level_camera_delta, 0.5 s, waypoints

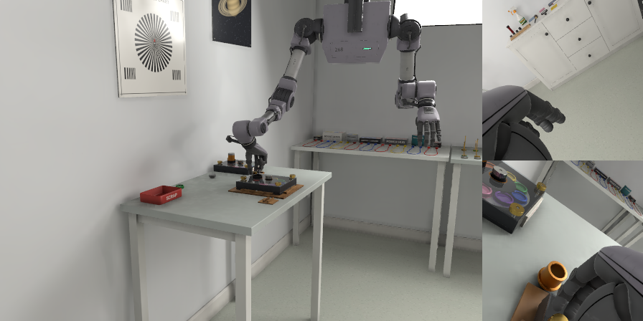R 56 375 1721, 0 100 1, 60 -1 80, 26, tips 15 26 124, 22 67 125, 5 67 125, -11 40 66, -27 37 59. L 701 219 1537, 0 100 0, 31 0 95, 96, tips 15 12 123, 26 -105 124, 5 -107 125, -16 -106 122, -40 -102 103. Base. Camera 434, 0 19 98, 100 0 0

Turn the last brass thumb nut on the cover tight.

R500500500500500500491t500501500i499489500m500495500r500500500l500500499 L500500500t500500500m500500500r500500500 B500500500
